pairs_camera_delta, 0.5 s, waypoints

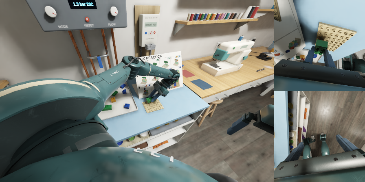R 348 155 262, 0 74 67, 73 46 -51, 110. L 103 51 645, -58 71 39, 30 64 -71, 30. Base. Head 43 42. Camera 1299, 0 -74 -67

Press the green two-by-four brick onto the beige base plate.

R: position x=+0 y=+0 z=+0 | L: position x=+2 y=+3 z=+6 rotation rx=+0.1 ry=-0.3 rz=-0.3 grip=-30 | base forward=+0 left=+0 turn_left=+0.0 | head pan=-0.1 tilt=+0.0
